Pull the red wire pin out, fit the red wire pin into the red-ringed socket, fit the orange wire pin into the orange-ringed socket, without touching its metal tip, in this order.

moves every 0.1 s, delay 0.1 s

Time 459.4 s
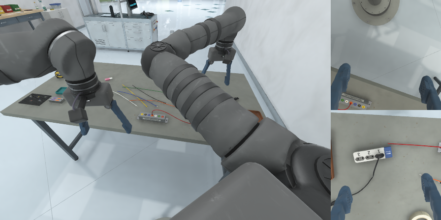C544 R558591389500600500400500496124e496538336 L453588315500600500400500495124e385525266

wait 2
R500499501
R501499502501501499500
R503498503501501498500
R504497504502502497500
R505495505502503496500
R506494507503503495500e498512501
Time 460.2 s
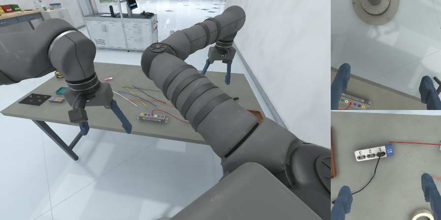C544 R559591390502600501400502497124e496539336 L453588315500600500400500495124e385525266

R506493508504504494500e498515501
R507491509505504494500e498518501
R506489511506504493500e498518500
R506488512506504492500e498520500
R505487514507505491500e497521500
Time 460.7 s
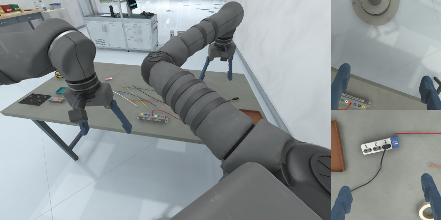C544 R562587394511599507401511503124e495545336 L453588315500600500400500495124e385525266

R503486515507505490500e497523499
R501485516508504490500e497526498
R497483517509503489500e497528498
R494482518510503489500e497530497
R489482519510502488500e497532496
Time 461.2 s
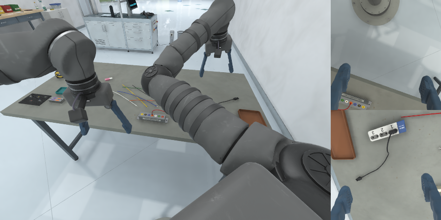C544 R562581400525595516403524511124e494554336 L453588315500600500400500495124e385525266

R484483520511501488500e497534494
R479484520511500488500e498535493
R472485520512499488500e498537491
R465487520512497488500e499539490
R456491520512495488500e499541488
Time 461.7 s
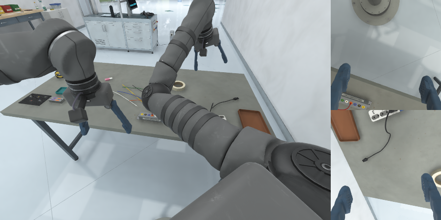C544 R555574408541586530409538517124e493567333 L453588315500600500400500495124e385525266

R448495518512494489500e500542486
R440501516511492489500e500543483
R432507512511490490500e501544481
R425515508510488490500e502545478
R420524502508486490500e504546476
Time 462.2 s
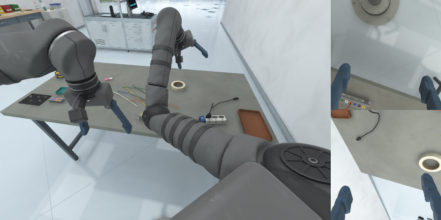C544 R532573415550572547415550515124e492584328 L453588315500600500400500495124e385525266

R427531497506485486500e510549476
R465530496502485471500e525555480
R526513498496489449500e547559490
R579486498489495429500e566557500
R604458494483503417500e580550505
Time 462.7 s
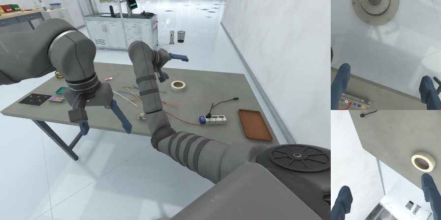C544 R519582415565547560439579503124e499605319 L453588315500600500400500495124e385525266

R598436485477510412500e586543505
R576423477473518410500e591536502
R548418470471525408500e595529498
R518420465471533407500e598522494
R488429460472544405500e601515488
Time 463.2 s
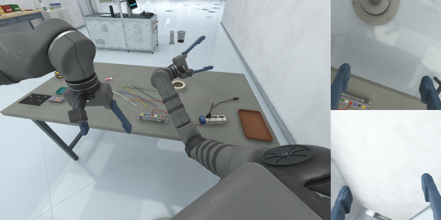C544 R551556407583465544550581469124e533622320 L453588315500600500400500495124e385526266

R461445455475557404500e600509483
R440469453483569404500
R426496456493576408500
R420523463504579412500
R418548473515578416500
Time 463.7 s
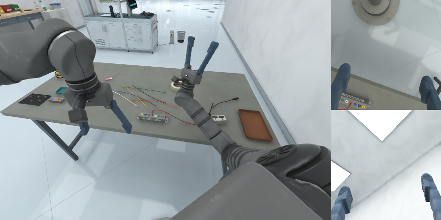C544 R534540390512403521535484408124e570627313 L453588315500600500400500495124e385526266

R416570482526573419500
R409585491536562424500
R399582497540544436500
R395566498537524452500
R398547497533510464500
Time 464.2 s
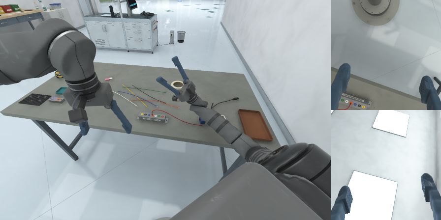C544 R496568384431429513450533420124e591622307 L453588315500600500400500495124e385525266

R404536494530503470500e470475551
R411532493529500472500e470470551
R418532494530499473500e470466549
R426533497532499473500e470463547
R435534501534499473500e471459544
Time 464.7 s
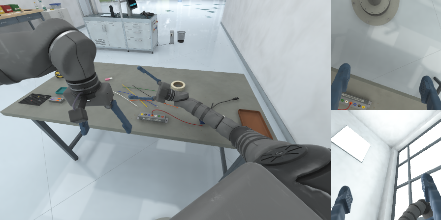C544 R459584381409460492470579446124e579613325 L453588315500600500400500495124e385525266

R445534507535500473500e473456541
R456534513536500473500e475453538
R466533521537500474500e477451534
R476531529538500474500e479449531
R486529537538501474500e481448528
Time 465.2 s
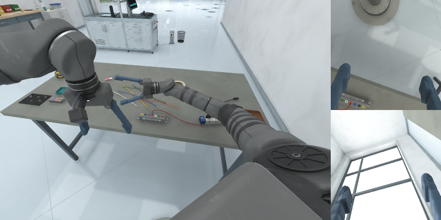C544 R439598385402501482503600491124e567597341 L453588315500600500400500495124e385525266

R494526541539500474500e482448524
R498525538539496473500e479449521
R495528522539488471500e470450518
R490535499537477467500e456452515
R490541478534469464500e446456511
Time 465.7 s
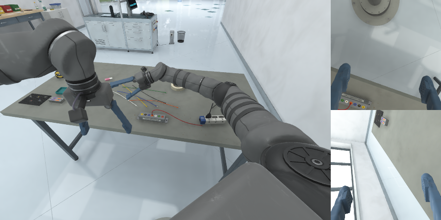C544 R435610397411544488535583544124e558578350 L453588315500600500400500495124e385525266

R498544469529465462500e443461506
R511542471523466462500e447467502
R524537479518469463500e452472499
R535530486514473465500e459477497
R541523492510477467500e465481496
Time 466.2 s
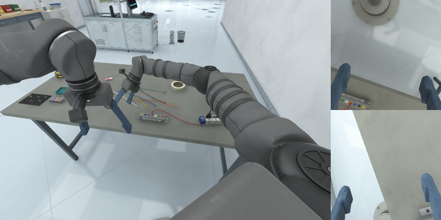C544 R438627387453586480535539585124e538563353 L453588315500600500400500495124e385525266

R545517496508481468500e470485495
R545511498506484470500e472487495
R543504500504486472500e475488494
R541499501503489474500e476489494
R537494502503491476500e477490494
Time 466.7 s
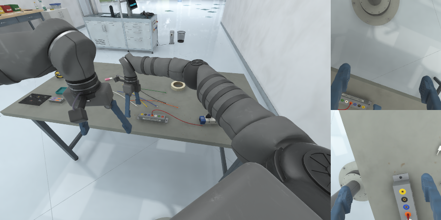C544 R455632387497599483524517596124e527557352 L453588315500600500400500495124e385525266

R534491501502492477500e479491494
R530488501502494479500e480492494
R526487501501495481500e481493494
R523486501501497483500e483493494
R520486501501498485500e485493494
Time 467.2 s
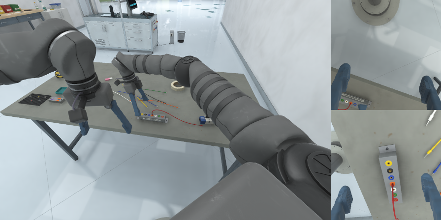C544 R468628388527595488518507598124e520553349 L453588315500600500400500495124e385525266

R517486501502499487500e487494495
R514487500502499488500e488495495
R512487500501499490500e489495496
R510488500501500491500e490496496
R507490500501500493500e492497497
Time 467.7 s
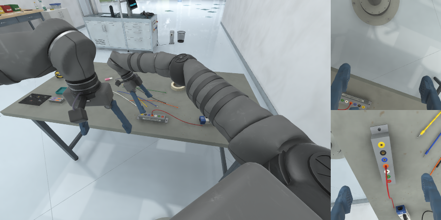C544 R475623388543590490517502598124e515551348 L453588315500600500400500495124e385525266

R505492500501500494500
R504494500
R503496500500500497500
hold
hold
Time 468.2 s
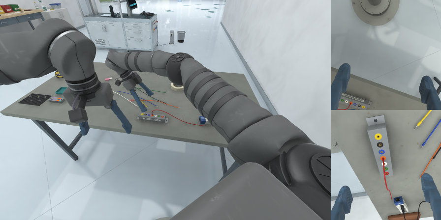C544 R477620388549587491518500598124e513549347 L453588315500600500400500495124e385525266

hold
R501502500500500500460
R503511499500500500460
R506521498500500500460
R508530498500500500460
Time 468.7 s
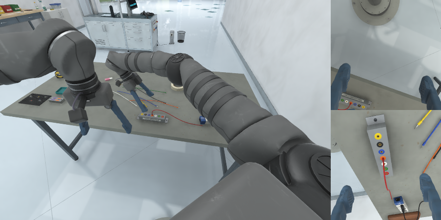C544 R477621388549587491518500598108e512550347 L453588315500600500400500495124e385525266

R509533498501500500460
R509533498501500500460
R509532497500500500460
R508528498500500500460
R507524498500500500470
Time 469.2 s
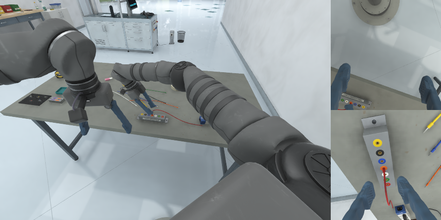C544 R481634387550586491518500598037e516557348 L453588315500600500400500495124e385525266

R505519499
R504514499
R502511500
R502508500
R501506500
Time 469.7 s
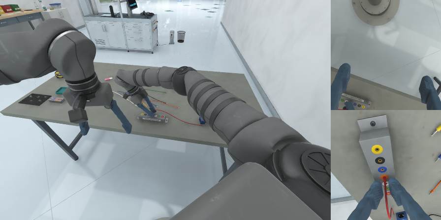C544 R483641387550586491517500598012e518561348 L453588315500600500400500495124e385525266

hold
hold
hold
R500500500500500500488
hold
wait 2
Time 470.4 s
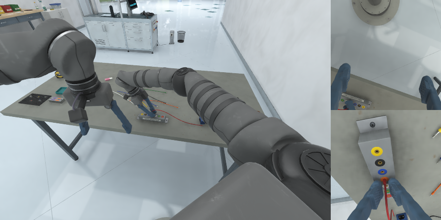C544 R483642387550586491517500598012e518562348 L453588315500600500400500495124e385525266

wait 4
R500498500
R500497500
R500496500
R500494500
R500494500
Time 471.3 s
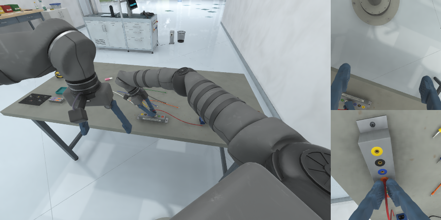C544 R483642386550586491517500598004e518562348 L453588315500600500400500495124e385525266

R500494500
R500494500
R500495500
R500492500
R500489500
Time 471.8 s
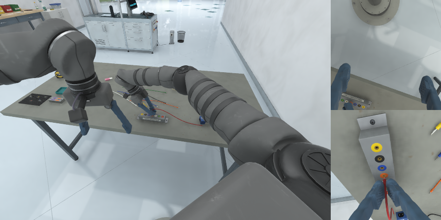C544 R483640387550586491518500598004e518561349 L453588315500600500400500495124e385525266

hold
R500494500
hold
hold
hold
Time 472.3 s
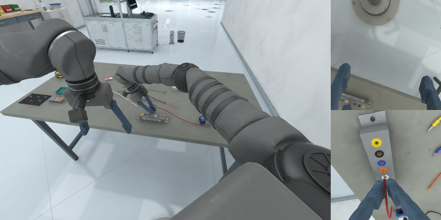C544 R483637387550586491518500598003e519559349 L453588315500600500400500495124e385525266

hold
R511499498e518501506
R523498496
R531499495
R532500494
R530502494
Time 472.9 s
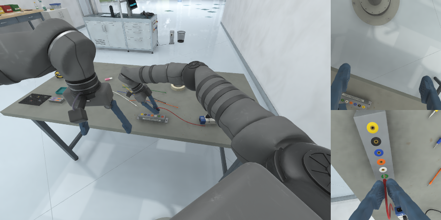C544 R490636386549587492517499599003e526558351 L453588315500600500400500495124e385525266

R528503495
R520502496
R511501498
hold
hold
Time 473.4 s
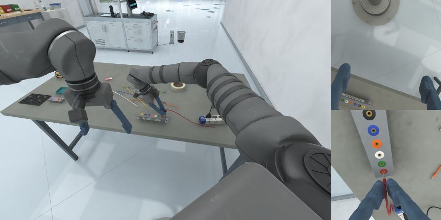C544 R498637384549587492517500598003e538557354 L453588315500600500400500495124e385526266

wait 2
R501501500
R502502500
R503504499
R504504499
R503504499
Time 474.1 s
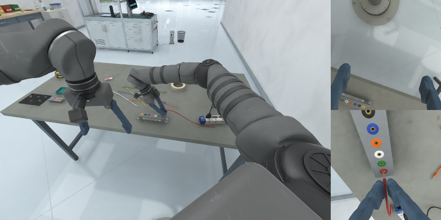C544 R499638384550586491517500598003e538558354 L453588315500600500400500495124e385525266

R502504500
R501504500
R500504500
R499504500
R497503501
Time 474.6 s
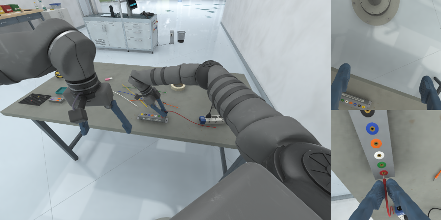C544 R500640384550586491517500598003e539559354 L453588315500600500400500495124e385525266

R497503501
R497504501
R500500500500500500500
R499500500
hold
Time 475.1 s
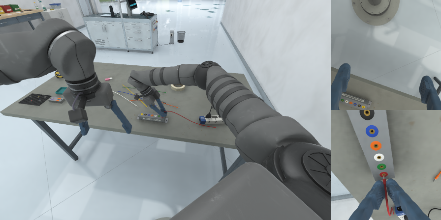C544 R499640384550586491518500598004e538559354 L453588315500600500400500495124e385525266

hold
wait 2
R497500500500500497500
R496500500499500494500
R496501500499500494500
R497503500
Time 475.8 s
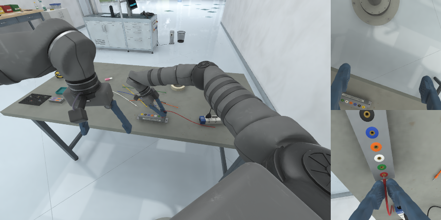C544 R499640384553584490518500598004e535559353 L453588315500600500400500495124e385525266

R498505500500499498500
R499506500
R500506500
R500507499
R500508499
R500510499
R500511499
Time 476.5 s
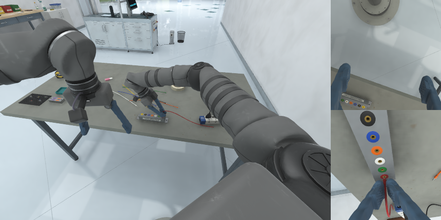C544 R498640384555583491518499598003e531559353 L453588315500600500400500495124e385525267

R500513499
R501514499
R501515499
R501515499
hold
hold
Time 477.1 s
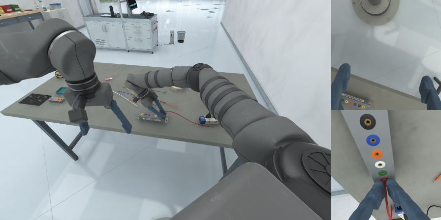C544 R498643384555583491518499598004e531560352 L453588315500600500400500495124e385525267

hold
hold
R500505499
R500503499
R500500500
R500498500
hold
hold
hold
R500498500500500500520
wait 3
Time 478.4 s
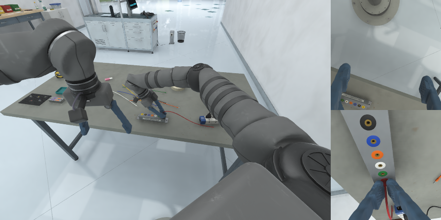C544 R498642384555583491517500598004e531561352 L453588315500600500400500495124e385525266

hold
hold
R497493500 L493500496
R493480501 L481500489
R489467502 L469500482
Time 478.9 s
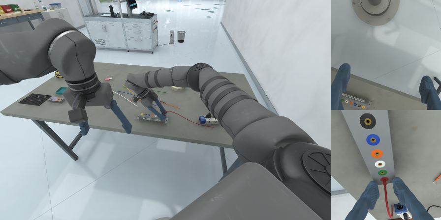C544 R498642384555583491517500598026e531560352 L452588315500600500400500495124e385525266

R487459502 L463500478
R491460505500501501508 L461500477
R496464509501501503500 L460500477
R508474518502503507500 L460500477
R521485529504505512500 L460500477
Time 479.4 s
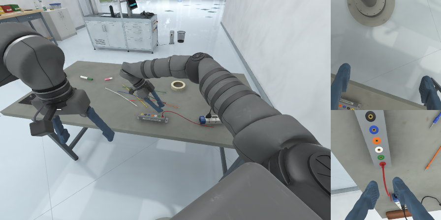C544 R494627385554583491518499598026e529551352 L438588307500600500400500495124e374526254

R534495539506507517500e558504508 L467500481
R540501544507508520500e567510506 L479500488
R543504546507508521500e568514502
R543506546508508521500
R538512542508508521500
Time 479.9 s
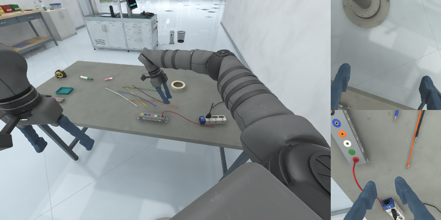C544 R506624400534594493527497596034e550551354 L427588301501600500400501495124e366526242

R531522534507508521500
R521536524506508522500
R511549514506508522500 L500500500
R504547506505507518500
R500532502504505512500
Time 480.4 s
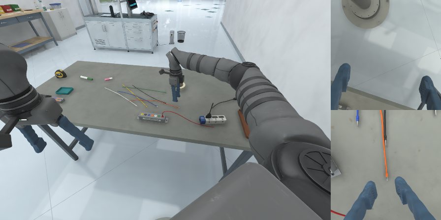C544 R518635413505600500538498592034e571561352 L427588300500600500400500495124e366526242

hold
hold
hold
R500501500
R500502500500500500480
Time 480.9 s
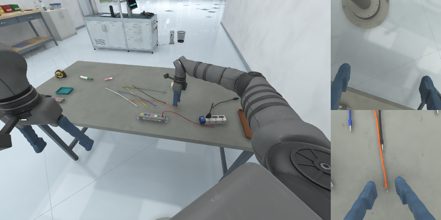C544 R518642413495600503542499591034e576567349 L427588300500600500400500495124e366526242

R500507499500501500500
R499513499500502500500
R499516499499503500500
R499517499
R500515500
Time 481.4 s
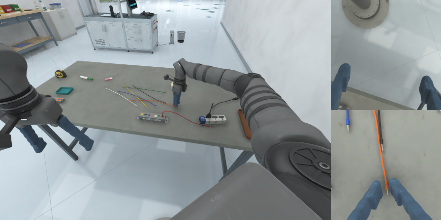C544 R518646413495600503544500590014e576568349 L427588300500600500400500495124e366526242

R500512500
R500510500
R500507500
R500505500
R500504500
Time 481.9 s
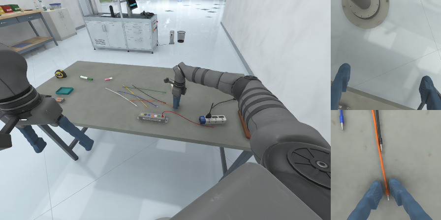C544 R518651413495600502545500589014e575571349 L427588300500600500400500495124e366526242

hold
R500502500
R500502500500500500493
hold
hold
hold
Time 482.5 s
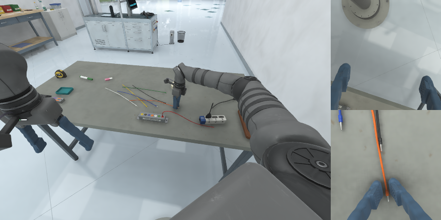C544 R518651413495600503545500589005e574571349 L427588300500600500400500495124e366526242

hold
hold
hold
hold
hold
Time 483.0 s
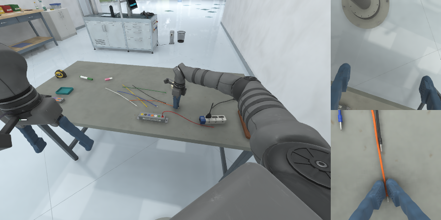C544 R518652413495600503545500589003e574571349 L427588300500600500400500495124e366526242

R500499500
R500495500
R500491500
R500491500
hold
hold
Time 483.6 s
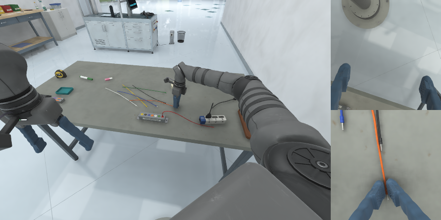C544 R518650413495600503545500589004e575570349 L427588300500600500400500495124e366526242

hold
hold
R500500500
hold
hold
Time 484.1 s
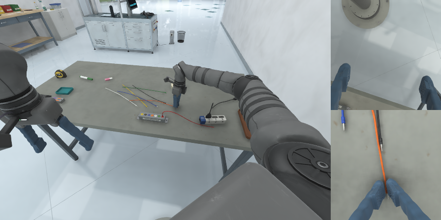C544 R518649413495600503545500589004e575570349 L427588300500600500400500495124e366526242

hold
hold
hold
hold
hold
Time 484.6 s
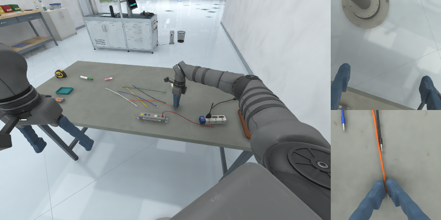C544 R518649413495600503545500589004e575570349 L427588300500600500400500495124e366526242

hold
R500500500500500500510
hold
hold
hold
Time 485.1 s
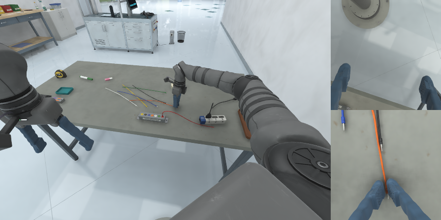C544 R518649413495600503545500589013e575570349 L427588300500600500400500495124e366526242

R500501500
R502504500500502500500
R503507499500503499500
R502508500
R501506500
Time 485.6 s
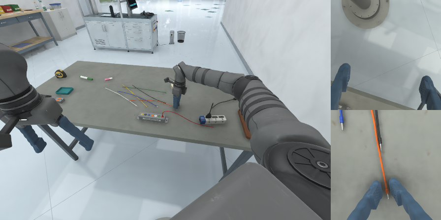C544 R518650413495600503546500589014e575570349 L427588300500600500400500495124e366526242

R500505500
R500504500
hold
R500504500500500500493
hold
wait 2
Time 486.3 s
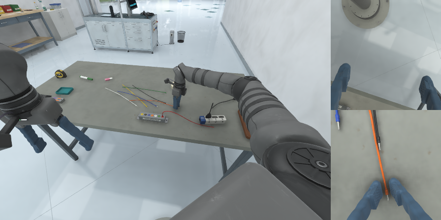C544 R518651413495600503547500588014e575571349 L427588300500600500400500495124e366526242

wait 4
R500500500
hold
hold
hold
R500500500500500500507
hold
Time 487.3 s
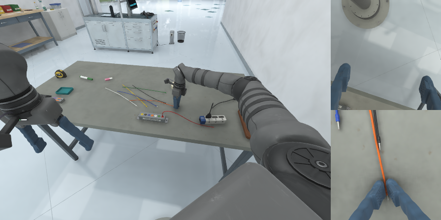C544 R518652413496600503547500588003e575571349 L427588300500600500400500495124e366526242

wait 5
R500503500
R500504500
hold
R500504500500500500495
hold
hold
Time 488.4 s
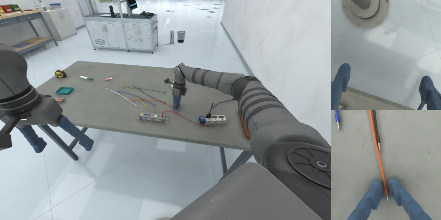C544 R518651413496600503547500588013e575571349 L427588300500600500400500495124e366526242

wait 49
R500500500
hold
hold
hold
R500500500500500500509
hold
hold
hold
